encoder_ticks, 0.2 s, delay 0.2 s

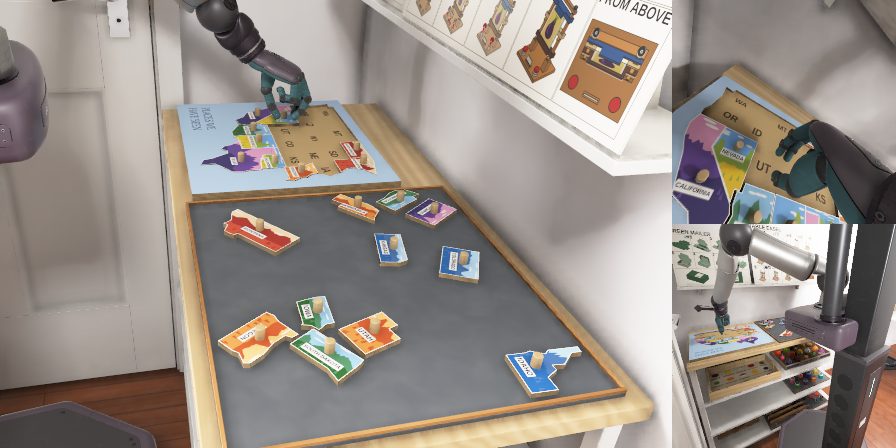R joints -67 70 -45 85 13 15 59, 590 295 54, 8 -1 -100, 96 -27 8, 20, tips 15 30 125, 24 65 125, 6 65 125, -10 40 64, -21 39 59. Torso joints 720. Base. Camera 165 -879 511, 37 79 -49, 92 -39 6
1285,2847,1535,3014,2195,2219,2718,20,15,30,125,24,65,125,6,65,125,-10,40,64,-21,39,59,720,0,0,2048

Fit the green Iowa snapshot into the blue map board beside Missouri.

1362,2754,1587,3227,2158,2026,2640,20,15,30,125,24,64,125,6,64,125,-10,40,66,-21,39,59,720,0,0,2048
